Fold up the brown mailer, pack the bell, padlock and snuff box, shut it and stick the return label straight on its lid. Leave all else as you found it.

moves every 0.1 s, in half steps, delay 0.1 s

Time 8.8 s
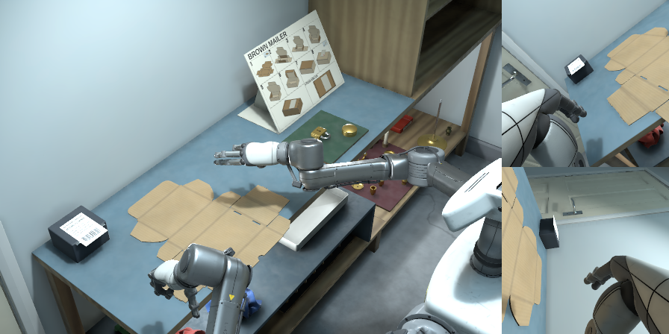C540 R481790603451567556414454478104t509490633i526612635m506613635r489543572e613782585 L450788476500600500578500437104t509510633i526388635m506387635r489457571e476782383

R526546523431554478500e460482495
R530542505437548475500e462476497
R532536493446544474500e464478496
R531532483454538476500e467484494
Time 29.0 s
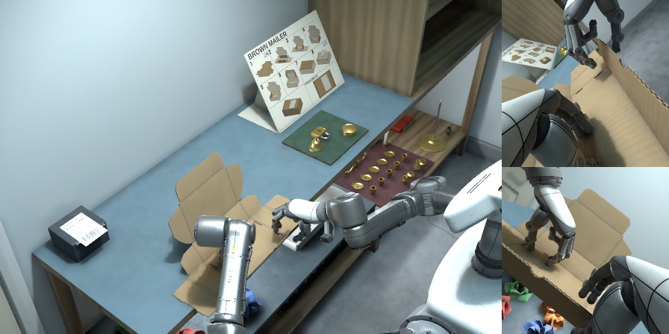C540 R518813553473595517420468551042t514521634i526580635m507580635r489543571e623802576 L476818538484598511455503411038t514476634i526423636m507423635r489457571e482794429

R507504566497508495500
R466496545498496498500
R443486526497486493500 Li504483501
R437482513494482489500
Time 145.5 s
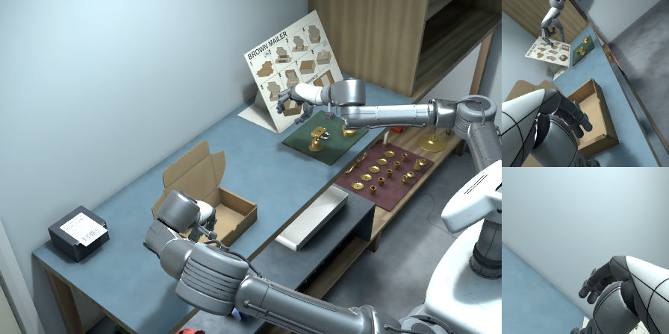C540 R529776642469592523424461552043t514521634i525580635m507580635r489543571e652751593 L459785521484598507461500408040t514478634i526421635m507421635r489457571e478703418

R622546511475514467500e544532490
R608536499479508472500e538526490
R591528490480502474500e528520493
R573518486483500479500e517516495
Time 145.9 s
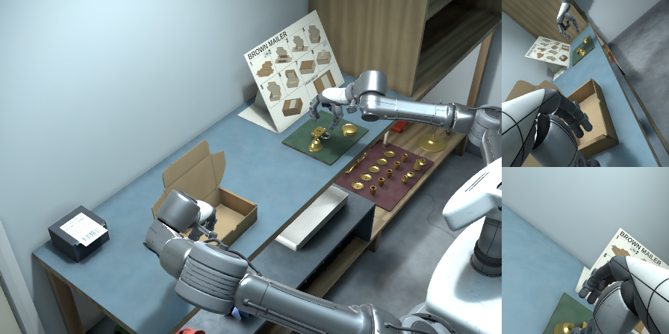C540 R554786644489599509424486563043t514521634i525580635m507580635r489543571e662756591 L459786521484598507461500408040t514478634i526421635m507421635r489457571e478703418

R553510487489498484500e509510497
R532504489492498490500e507506497
R516500493
R505498497
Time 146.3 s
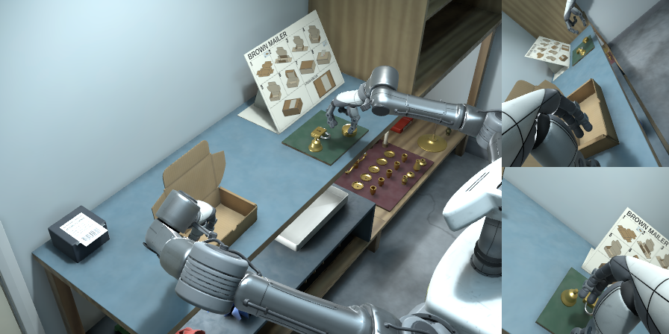C540 R564789642498600501422498563043t514521634i525580635m507580635r489543571e665757590 L459786521484598507461500408040t514478634i526421635m507421635r489457571e478703418

hold
hold
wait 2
R501498496
R499500496
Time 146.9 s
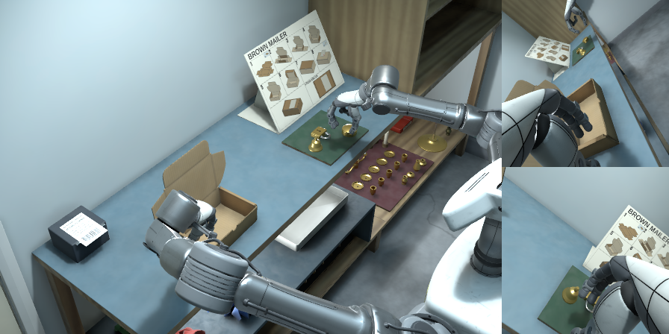C540 R564789642498600501422498563043t514521634i525580635m507580635r489543571e665757590 L459786521484598507461500408040t514478634i526421635m507421635r489457571e478703419

R498500498
hold
hold
hold
L504498501
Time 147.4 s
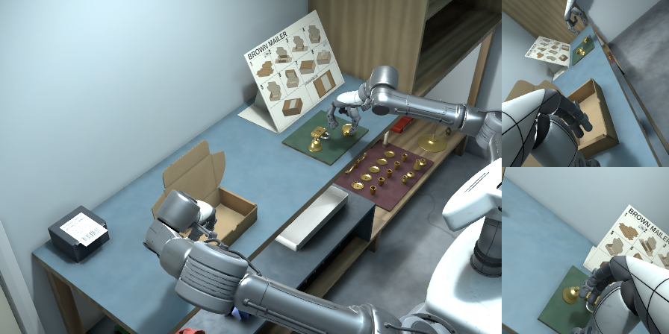C540 R564789642498600501422498563043t514521634i525580635m507580635r489543571e664757590 L459786521484598507461500408040t514478634i526421635m507421635r489457571e478703419

L510498512506500499500
L521496530515500497500
L533494546523498494500
L542490562530494493500
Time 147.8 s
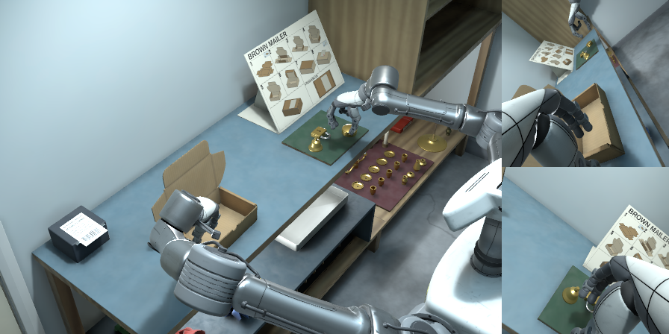C540 R564789642498600501422498563043t514521634i525580635m507580635r489543571e664757590 L464785527486598515461509408041t514478634i526421635m507421635r489457571e476706419

L546482573536490492500e481552507
L548472575541486489500e477564504
L544464571543480487500e474578497
L534458561543472487500e475586492
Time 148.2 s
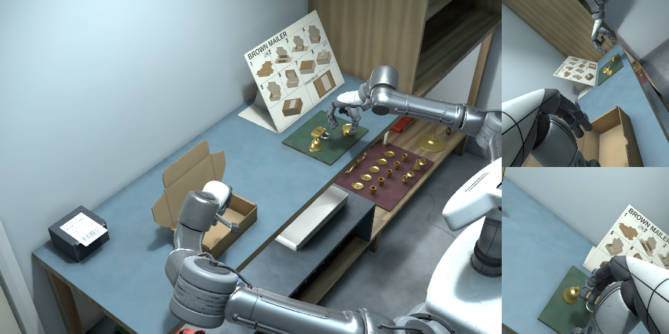C540 R564789642498600501422498563043t514521634i525580635m507580635r489543571e664757590 L473780544491592539472535411041t514478634i526421635m507421635r489457571e472717419

L521454544537466484500e476596488
L504454523531460483500e477606480
L490464496522456481500e482608477
L479474472511454482500e485608469
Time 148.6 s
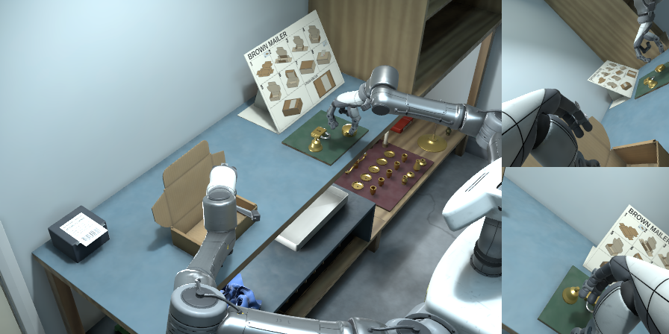C540 R564789642498600501422498563043t514521634i525580635m507580635r489543571e664757590 L475771551488583554502555416041t514478634i526421635m507421635r489457571e468735415

L474488449501454482500e491602470
L472502428491458482500e498598467
L475514410483462483500e502590464
L479520399478468484500e507582463
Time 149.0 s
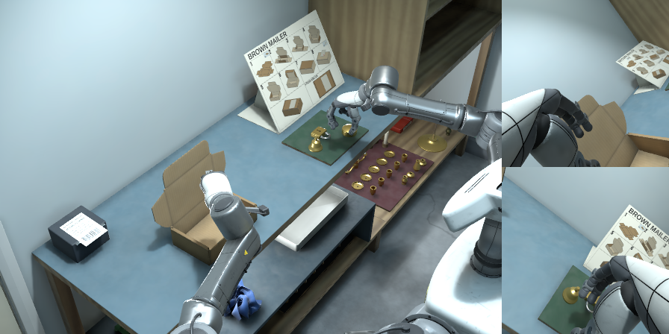C540 R564789642498600501422498563043t514521634i525580635m507580635r489543571e664757590 L469770538485587546534548419041t514478634i526421635m507421635r489457571e467754407

L484526392474474485500e509576459
L490528393472480487500e511566461
L496526398471486491500e512554468
L498522406473490493500e511542471
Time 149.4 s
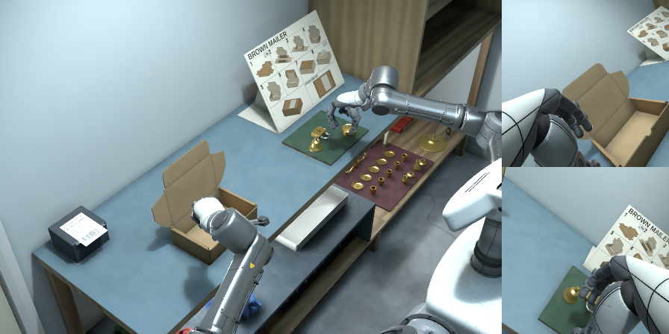C540 R564789642498600501422498563043t514521634i525580635m507580635r489543571e664757590 L467776516488595528549530419041t514478634i526421635m507421635r489457571e470768398

L502518421477492494500e510534479
L502512440483496495500e508526487
L503508460488498498500e505516493
L502504478492498499500e502508500
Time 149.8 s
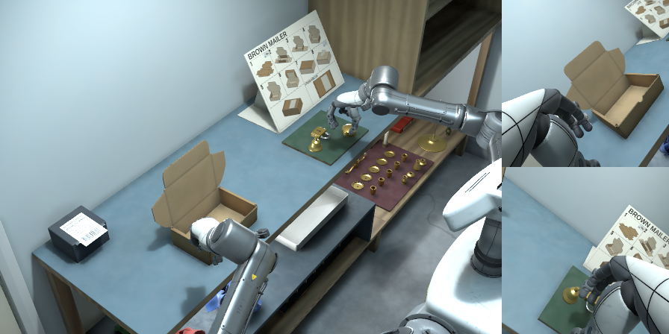C540 R564789642498600501422498563043t514521634i525580635m507580635r489543571e664757590 L467779502490598516553519417041t514478634i526421635m507421635r489457571e472774394

Le499500504
L500498498
hold
hold
